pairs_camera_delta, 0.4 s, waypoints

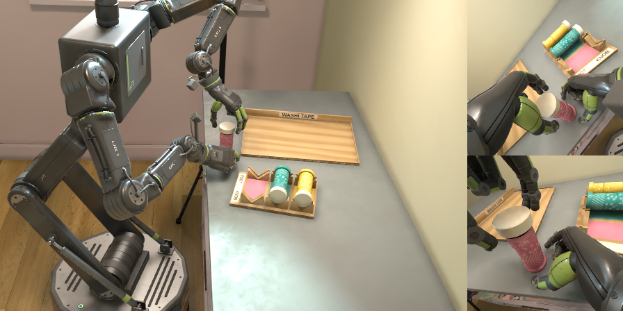R -30 8 1876, 5 17 98, 99 12 -7, 43, tips 15 7 125, 15 86 125, 6 44 74, -10 40 66, -22 39 60. L -22 -93 1835, -5 83 55, -95 -21 23, 64, tips 15 -7 124, 24 -86 125, 6 -86 125, -10 -40 66, -21 -39 59. Base. Camera 1081, 5 -83 -56

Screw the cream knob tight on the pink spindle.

R: position x=+1 y=-4 z=+19 rotation rx=-0.8 ry=-0.1 rz=+0.0 thumb thumb_x=+0 thumb_y=-1 thumb_z=+0 middle middle_x=+0 middle_y=+0 middle_z=+0 ring ring_x=+0 ring_y=+0 ring_z=+0 little little_x=+0 little_y=+0 little_z=+0 | L: position x=+3 y=+0 z=-2 rotation rx=+2.8 ry=-38.8 rz=-26.4 grip=-1 thumb thumb_x=+0 thumb_y=+0 thumb_z=+0 index index_x=+0 index_y=-1 index_z=+0 middle middle_x=+0 middle_y=+0 middle_z=+0 ring ring_x=+0 ring_y=+0 ring_z=+0 little little_x=+0 little_y=+0 little_z=+0 | base forward=+0 left=+0 turn_left=+0.0
